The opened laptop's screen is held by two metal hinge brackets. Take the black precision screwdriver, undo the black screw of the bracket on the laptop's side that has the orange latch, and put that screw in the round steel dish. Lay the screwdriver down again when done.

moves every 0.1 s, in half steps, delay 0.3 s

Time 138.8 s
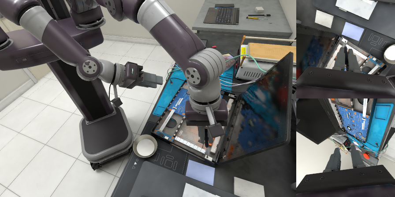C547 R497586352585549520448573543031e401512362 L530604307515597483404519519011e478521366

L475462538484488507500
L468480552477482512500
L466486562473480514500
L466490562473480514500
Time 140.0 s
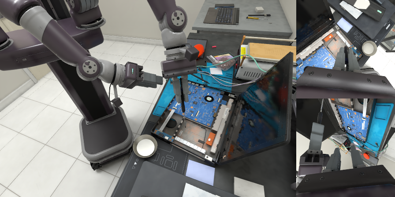C547 R497586353585549520448573543031e401512362 L514590336510583445402499481011e470489396

L470492556475482512500
L474492554475484512500
L473492548479486509500
L479494540482488507500
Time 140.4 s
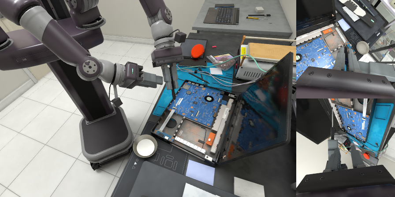C547 R497586353585549520448573543031e401512362 L508588349513571430406485468011e464490408

L482496531486490505500
R500500502 L488496525488494505500
R512508505 L493496513
R525516508
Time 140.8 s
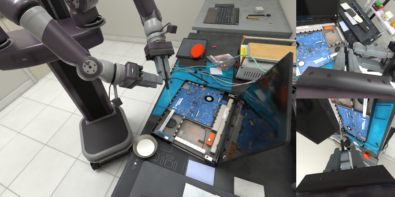C547 R497586353585549520448573543031e401512362 L503587359516561422412474461011e462491415

R529516508 L498498500500500500500
R527514508
R519510507
R512506505
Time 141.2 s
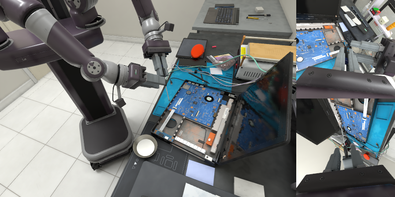C547 R501589354585549520447573543031e404516363 L502587361517558420413471461011e462491416

R506502504
hold
hold
R498496500500500500469
